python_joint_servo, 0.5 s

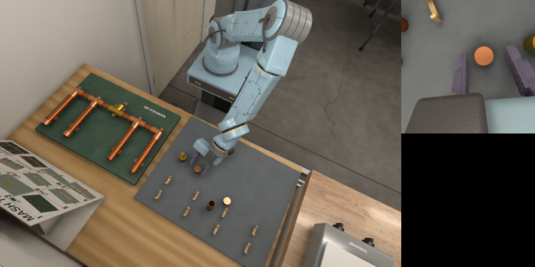R joints -49 43 -28 120 55 -15 -2, 566 171 37, 62 -17 -77, -26 -97 1, 46. Torso joints 536. Base. Camera 873 254 883, -45 -17 -88, -46 89 7
arm.servo_j([-0.861, 0.759, -0.493, 2.093, 0.962, -0.256, -0.038])
arm.gripper.move(0.046)
torso.move(0.536)
base.move(0.000, 0.000, 0.000)

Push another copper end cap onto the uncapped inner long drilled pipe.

arm.servo_j([-0.808, 0.767, -0.430, 2.109, 0.930, -0.317, 0.014])
